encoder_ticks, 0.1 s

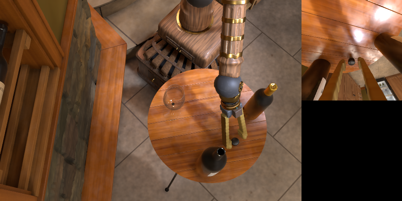R joints -44 14 122 34 25 -58, 516 580 967, 13 44 -89, -96 28 0, 55. Camera 990 539 2320, -25 -23 -94, -67 74 0
1548,2202,3431,2434,2327,1384,55

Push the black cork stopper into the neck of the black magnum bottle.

1544,2217,3432,2454,2311,1367,48
